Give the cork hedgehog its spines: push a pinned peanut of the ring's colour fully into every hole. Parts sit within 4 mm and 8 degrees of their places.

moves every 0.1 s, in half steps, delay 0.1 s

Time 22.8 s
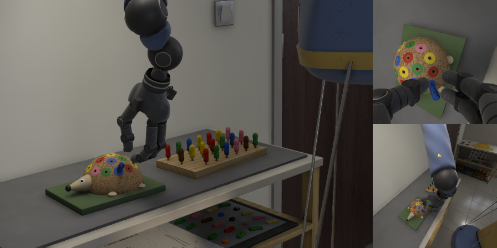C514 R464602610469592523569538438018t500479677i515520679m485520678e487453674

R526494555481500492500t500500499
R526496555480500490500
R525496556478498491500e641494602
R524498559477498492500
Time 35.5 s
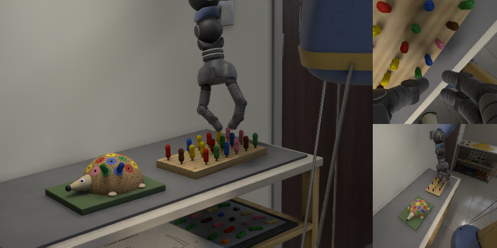C514 R522604666514594468595478477018t500479676i515520678m485520678e594459721

R534530532
R516524515
R508512504500500500500e513524498
hold
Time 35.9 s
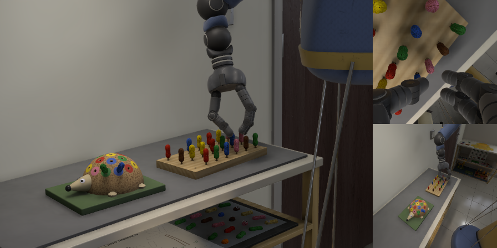C514 R527609671515593465595477478018t500479676i515520678m485520678e598462721

hold
hold
R500498497
R499506498
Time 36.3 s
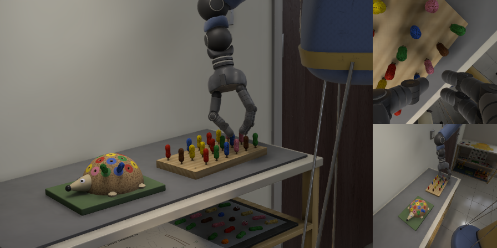C514 R527609671515593465595477478018t500479676i515520678m485520678e599463721

R494518499e481516502
R494530499e478524501
R499536498e480528500
R502528499500500500500e492524499
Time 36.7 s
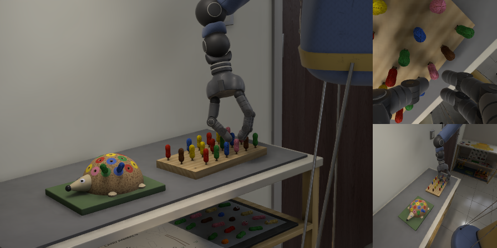C514 R526615672515592465595476478018t500479676i515520678m485520678e595467721

R503512498
hold
hold
hold
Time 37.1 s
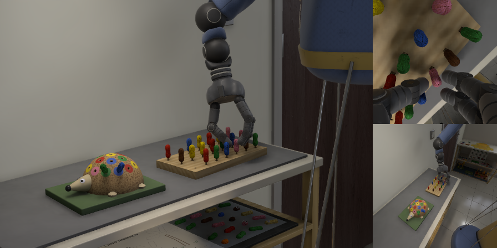C514 R526617672515592465595476478018t500479676i515520678m485520678e595469721

hold
Rt500507500i500490499
Ri500489497
Ri500489497
Ri500489496
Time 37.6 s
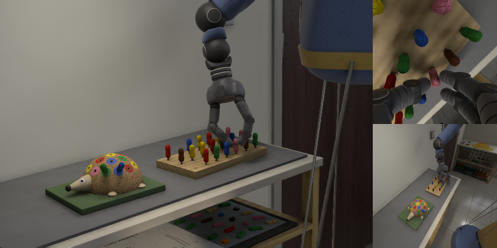C514 R526617672515592465595476478010t500484677i515513677m485520678e595469721

Rt500505500i500488496
Rt500507499i500487495
Rt500510498i500487494
Rt500512496i500486493
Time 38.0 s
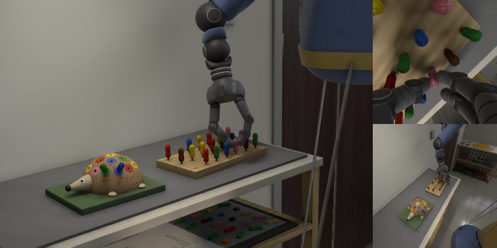C514 R526617672515592465595476478009t500484678i515511677m485520678e595469721

Rt500514494
hold
hold
hold
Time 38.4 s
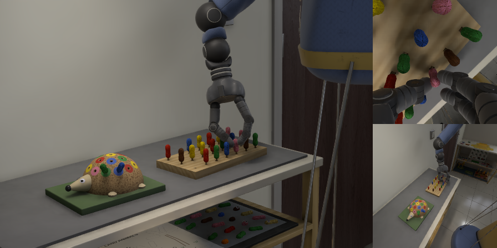C514 R526617672515592465595476478008t500486677i515513677m485520678e595469721

R500474497
R499450496502500499500
R490426490504502499500
R478416477508504497500
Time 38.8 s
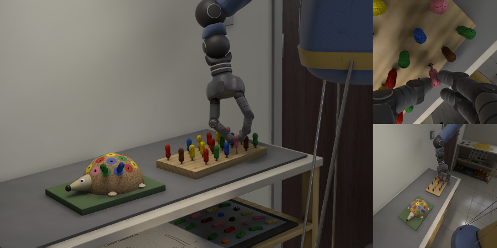C514 R526610672515593466595476478008t500486677i515513677m485520678e599466720

R457418462510508497500
R439428448514510495500
R426444438516512495500e412486503
R419456431518514494500e387488499
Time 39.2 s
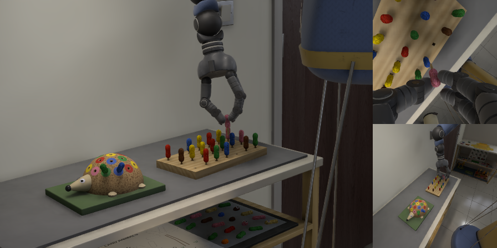C514 R516595663515595473592477470008t500486677i515513677m485520678e590464721

R417468429520514493500e370486493
R417476429520516493500
R415482429521516494500
R417488429524516495500
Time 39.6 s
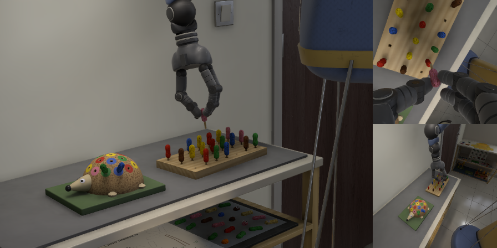C514 R499589649517597484587478456008t500486677i515513677m485520678e560462717

R417490429524518495500e342496456
R417494429524518495500e344496445
R417498432524518495500e345498433
R417500432524518495500
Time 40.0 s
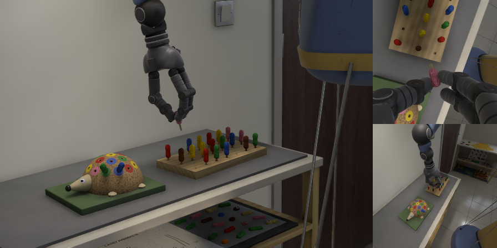C514 R481588635520598499580483442008t500486677i515513677m485520678e527461705

R420504433524518495500
R420506433524516495500
R419506435521516494500e375508403
R419510435521516494500e382506396
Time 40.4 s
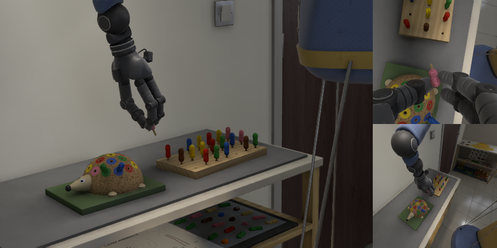C514 R464589622525596512571490430008t500486677i515513677m485520678e498462686

R421512437520514497500e387496389
R422514436520514497500e394494382
R418518437519514496500e399494371
R417522435518512497500e408500367
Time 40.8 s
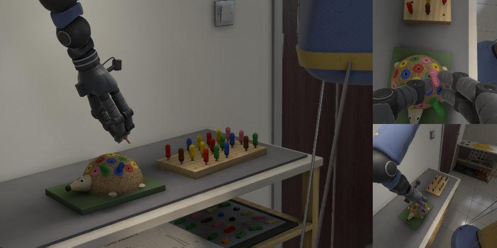C514 R447593609531593522562498422008t500486677i515513677m485520678e475461660

R419528438516510498500
R426528448512510499500
R445536464509508498500e443480380
R468536484506504501500e457464405
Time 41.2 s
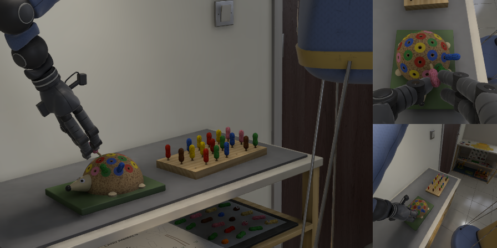C514 R431599598536589528556504417008t500486677i515513677m485520678e461462634

R483524498504500502500e474478442
R498512501e492502483
Re498506497
hold
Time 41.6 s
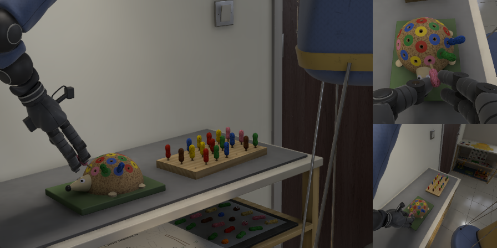C514 R427604597536588530555506417008t500486677i515513677m485520678e458459627

hold
hold
hold
hold
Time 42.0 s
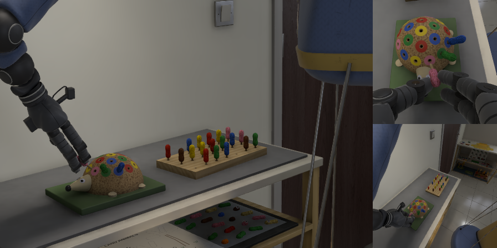C514 R427604597535589530555506417008t500486677i515513677m485520678e458459627

hold
R507502502501500502500
R510506507501498504500
R513510510
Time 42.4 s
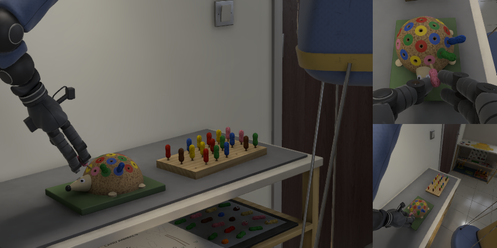C514 R428605597535589530555507417008t500486677i515513677m485520678e459459628

R512508509
R512510509
R512512509
R511514512
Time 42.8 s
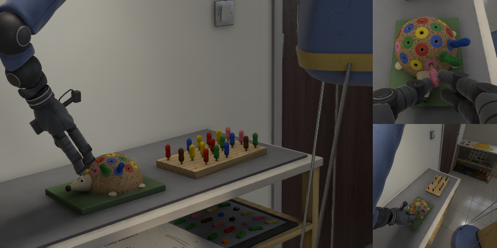C514 R430607600533589530556507417007t500486677i515513677m485520678e460460631

R512516513
R511510512
R506504505
hold
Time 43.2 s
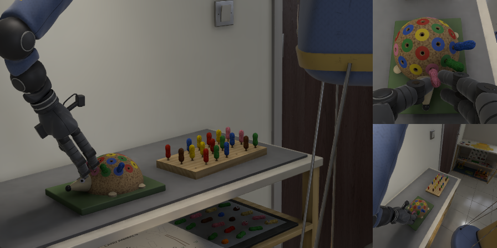C514 R431610602533589530556507417007t500487677i515513677m485520678e460461632

hold
Rt500499500i500494499
R502498499t500499500i500498500
Ri500501500m500501500
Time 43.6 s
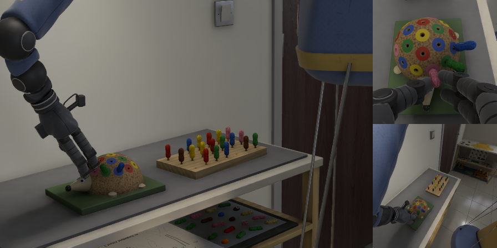C514 R431610602534589530556507417009t500485677i515514677m485520678e460461632

R500496497t500499500i500502500m500503500
R492482483t500498500i500503500m500504500
R488464474t500497500i500503500
R503448490497500502500m500499500
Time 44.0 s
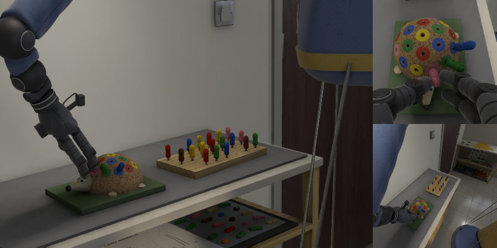C514 R430608600533589530556507417013t500483677i515516678m485522678e460459631

R528444521491498504500t500496500m500497500e528446561
R554456555486498508500t500497499i500502500e549432596
R569472576482496509500
R571484582480496510500m500499500
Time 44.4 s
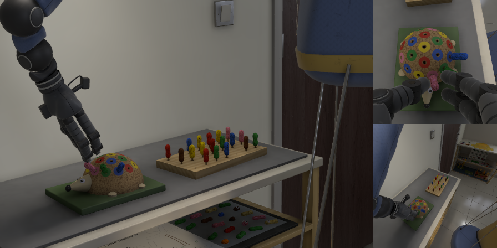C514 R438598609528593523558503418018t500479677i515519678m485520678e469447650

R569492579478496511500
R565494574478496511500e603488628
R564496572478496511500e612490623
R561496569478496511500e620496617
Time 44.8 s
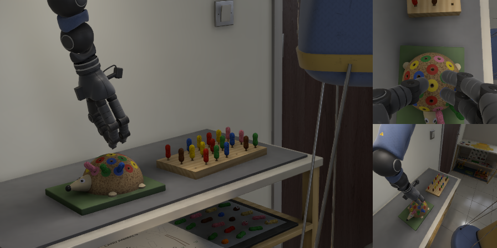C514 R450597623521597511560496420018t500479676i515519678m485520678e491443677

R561498569477496512500e628504611
R560500570477496512500e636508605
R561500572477496512500e641514595
R561504572477496512500e647518587
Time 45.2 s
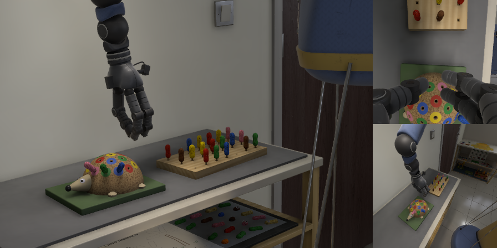C514 R462598638512599495563489423018t500479676i515519678m485520678e518444700

R562504573477496512500e653520578
R565506577477496512500e655524567
R569508579477496512500e658526557
R571512585477496512500e655526547
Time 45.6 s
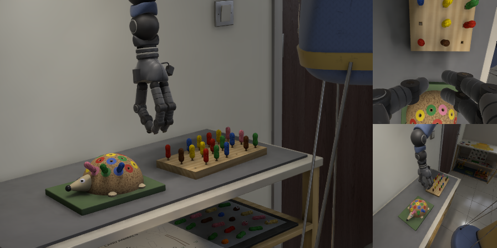C514 R475599654504598479567482428018t500479676i515519678m485520678e550448714

R569516583478496511500e644534535
R565522577482498509500e628552524
R557528567486498508500e614566515
R543532550492498506500e575554507
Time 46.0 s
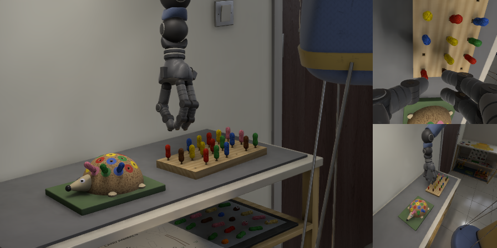C514 R488603671497594465570477432018t500479676i515519678m485520678e578457720

R527532530495498504500e538542501
R510518510
hold
hold
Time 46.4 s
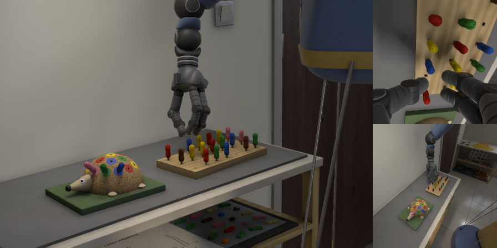C514 R493609677495592462571476434018t500479676i515519678m485520678e583462721

hold
R499510498e494516499
R497524500e489524498
R499534498e489536498
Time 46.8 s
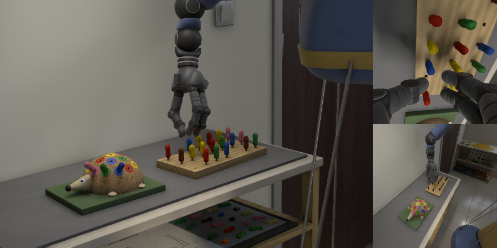C514 R493611677495592462571476434018t500479676i515519678m485520678e583465721

R499532498e493532498
R502522496e492524499
R500504497e494508499
Re497502500
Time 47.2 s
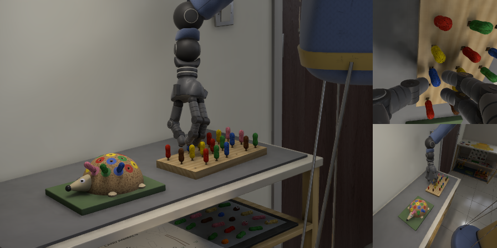C514 R492617678496592462571476434018t500479676i515519678m485520678e582469720

R503496498
hold
hold
hold
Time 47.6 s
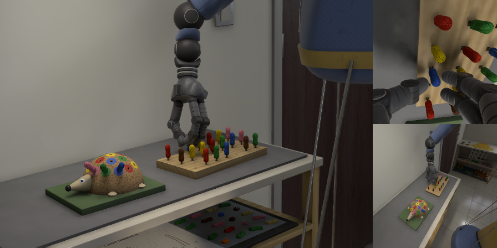C514 R493617678495592462571476434018t500479676i515519678m485520678e582469720

R502496499
R502496499
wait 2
Rt500507500i500490498
hold
Ri500490498
Rt500504500i500490498
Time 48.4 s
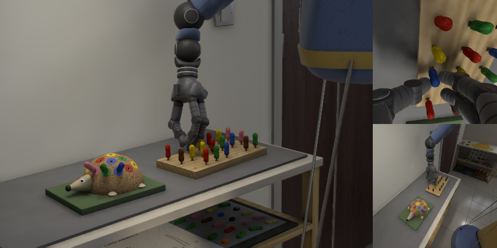C514 R493617678495592462571476434010t500484677i515513677m485520678e582469720

Rt500506500i500489497
Rt500508499i500489497
Rt500510498i500487495
Rt500512496i500486494
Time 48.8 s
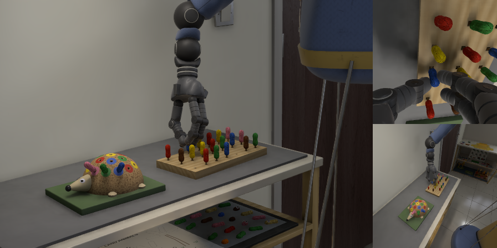C514 R493616678495592462571477434009t500485678i515512678m485520678e582469720

Rt500512494
hold
hold
hold
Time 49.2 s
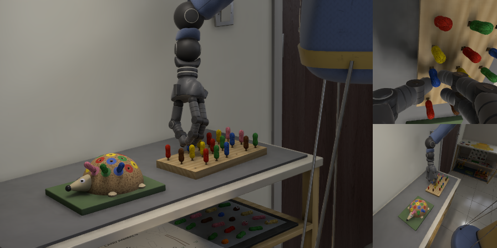C514 R493617678495592462571476434008t500486677i515513678m485520678e582469720

R500476497
R498452494
R484436472504500499500
R472434446507498500500
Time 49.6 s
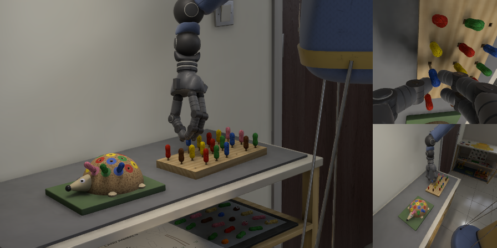C514 R491607674495593464571478433008t500486677i515513678m485520678e585467721

R455440424510496500500
R450454413513494500500
R445462406516492501500e420488493
R447466405516492501500e404486489
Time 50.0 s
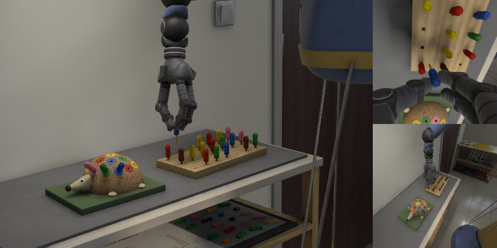C514 R482599659496596471574484434008t500486677i515513678m485520678e573465720

R448468404517492502500e397488482
R447470402517492502500e390494477
R447472402517492502500e379490468
R447482402518492501500e371492461
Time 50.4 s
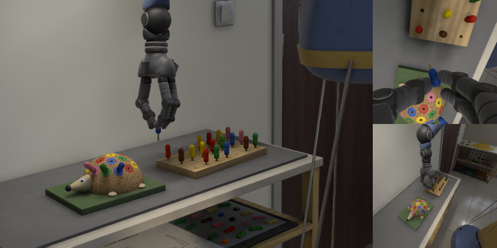C514 R470594640496598483578493437008t500486677i515513678m485520678e549462714

R444478405518492501500
R444482405517494502500
R444486405517494502500
R445490406515494504500e373492427
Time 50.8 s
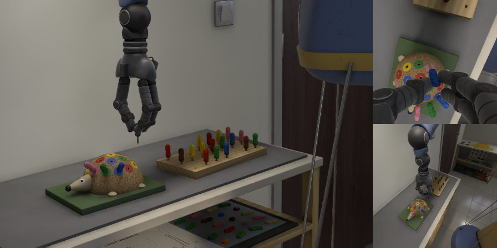C514 R458591620495600495580501441008t500486677i515513678m485520678e521460702

R445496414512494503500
R449502426510496500500
R463514450507498500500
R475524474
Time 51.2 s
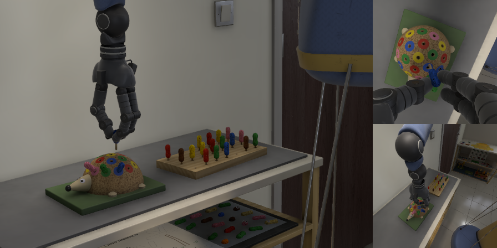C514 R448592605494600503582506443008t500486677i515513678m485520678e500460687

R488518491
hold
hold
hold
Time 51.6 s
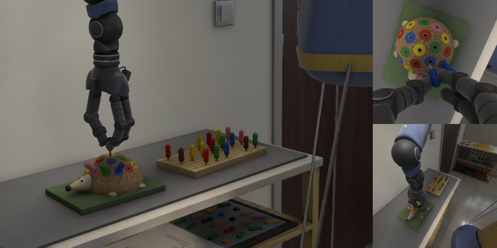C514 R446594604494600503582506444008t500486677i515513678m485520678e498462686

hold
hold
R502506499500500497500
R500512500500502493500
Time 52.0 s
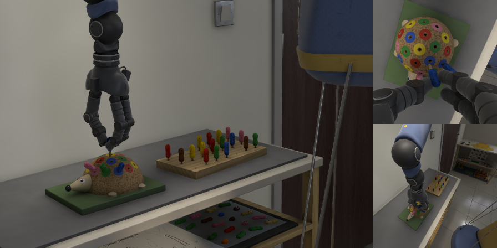C514 R446595604495600503582506444008t500486677i515513678m485520678e498462685

R500514503
R501512504
R502516506
R502516506
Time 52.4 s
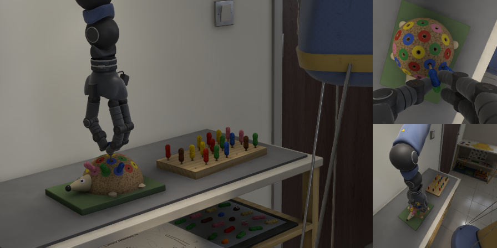C514 R446598605497600502582504443008t500486677i515513678m485520678e498465685

R499520508
R497524510e504514502
R500520507t500497501i500486494e504510502
Rt500495502e504508502
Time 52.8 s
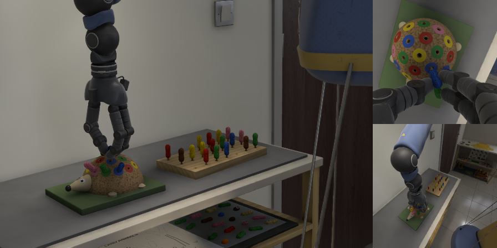C514 R445601607497600503582504443007t500487676i515514678m485520678e498466685

Rt500494503
Rt500499501i500486493
Rt500502500i500490495
Rt500502499i500497499
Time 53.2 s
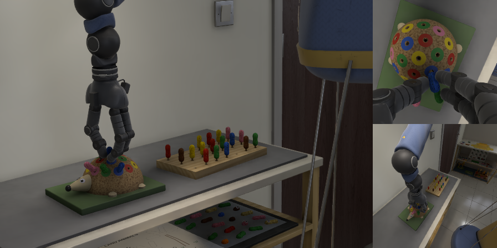C514 R446603607497600503582504443011t500481679i515509676m485520678e498467685

Rt500501499i500502501m500501500
R498494497t500499499i500503501m500503500
Rt500497499i500504500m500504500
R500488493m500502500
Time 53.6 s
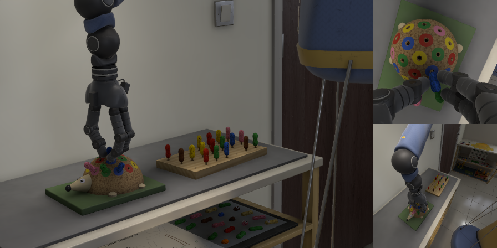C514 R445603608497600503582504443015t500480678i515513677m485522678e498467685

R500484490m500498500
R500486493i500501500
Rm500497500
hold
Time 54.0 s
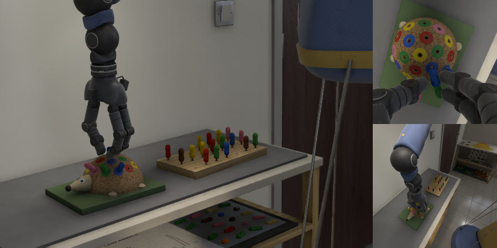C514 R445601607497600503582504443017t500478677i515515677m485520678e498466685

hold
Rt500510499i500491499
Ri500492500
hold
Rt500506499i500491499
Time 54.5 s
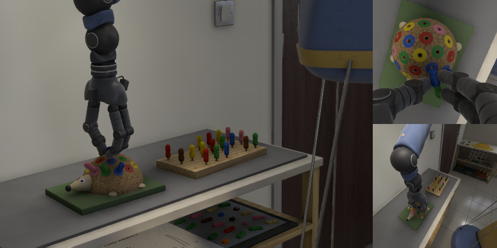C514 R445601607497600503582504443010t500484678i515513678m485520678e498466685

Rt500509498i500488497
Rt500512497i500486494
Rt500515495i500485494
Rt500517494
Rt500517492i500485494
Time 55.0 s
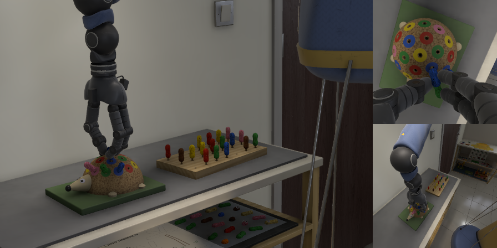C514 R445601607497600503582504443007t500487678i515513679m485520678e498466685

hold
hold
hold
hold
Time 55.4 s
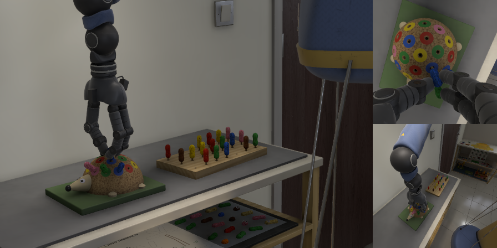C514 R445601607497600503582504443006t500489677i515515679m485520678e498466685

R503498498
R502502499
R501506502
R501510502
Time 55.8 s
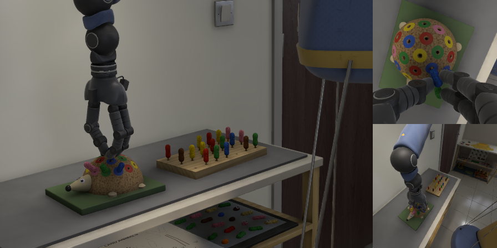C514 R445601607497600503582504443006t500490676i515516679m485520678e498466685

R502512503
R501512502
hold
R503510500t500495502
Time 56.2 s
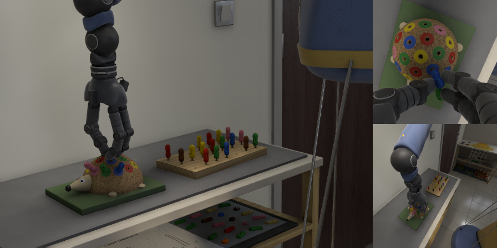C514 R445602607497600503582504443004t500492675i515517680m485520678e498466685

Rt500492503
Rt500493503i500486495
R500498497t500504499i500499500
R499492496t500508497i500507502m500501500
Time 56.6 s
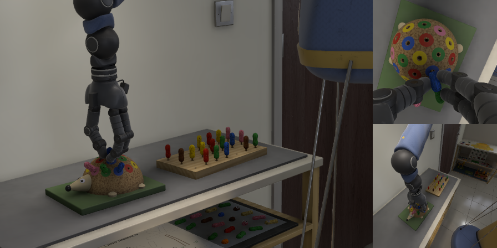C514 R445603608498600503582503443010t500483678i515511678m485520678e498467685

R501490494t500506497i500508502m500503500
R502486493t500502497i500507500m500504500
R506472485t500499498i500506500m500505500
R510460477t500492500i500503499m500502500
